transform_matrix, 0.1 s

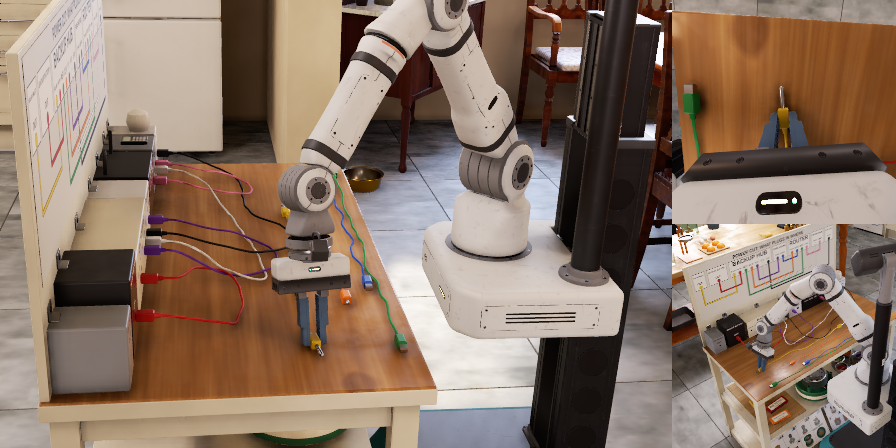R 431 382 774, -4 26 -97, 98 18 0, 14. Base. Camera 555 1654 1471, -11 -92 -37, -99 11 3
matrix: -0.175 0.984 -0.044 0.431 0.950 0.180 0.256 0.382 0.260 0.003 -0.966 0.774; gripper: 0.014
base: 0.000 0.000 0.000

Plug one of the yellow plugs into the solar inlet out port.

matrix: -0.175 0.984 -0.044 0.431 0.950 0.180 0.257 0.382 0.260 0.003 -0.966 0.778; gripper: 0.000
